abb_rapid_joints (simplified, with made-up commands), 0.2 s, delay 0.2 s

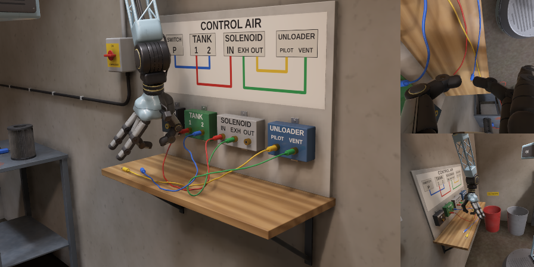R joints 1 68 -20 120 -60 -35 -92, 565 -119 109, 21 17 -96, -80 59 -8, 22, tips 0 -24 158, 30 119 162, 0 22 160, -30 124 157. Torso joints 861. Camera -527 -886 433, 85 48 -21, 48 -88 -3
MoveAbsJ [0.9,67.5,-20.1,120.2,-60.4,-34.6,-92.4], v10, fine, tool0;
g_MoveTo 22.0;
Set_thumb [0.0,-23.7,158.0];
Set_index [30.3,118.8,162.1];
Set_middle [0.0,21.6,160.2];
Set_ring [-30.3,124.3,157.4];
Set_torso [861.2];

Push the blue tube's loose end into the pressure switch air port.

MoveAbsJ [2.3,72.3,-14.8,109.4,-84.6,-34.5,-81.4], v300, fine, tool0;
Set_thumb [0.0,-23.6,158.1];
Set_index [30.3,124.3,156.5];
Set_middle [0.0,21.7,160.1];
Set_ring [-30.3,124.0,157.9];
